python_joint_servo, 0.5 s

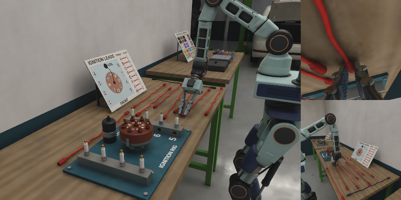R joints 3 52 -2 124 88 48 5, 408 170 844, 7 72 -70, -100 9 0, 14. Torso joints 416. Base. Camera 98 1234 1328, 39 -85 -36, -91 -42 0
arm.servo_j([0.050, 0.908, -0.038, 2.170, 1.530, 0.832, 0.081])
arm.gripper.move(0.014)
torso.move(0.416)
base.move(0.000, 0.000, 0.000)

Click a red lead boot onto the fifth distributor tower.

arm.servo_j([-0.114, 0.634, -0.087, 2.194, 1.290, 0.804, 0.434])
arm.gripper.move(0.000)
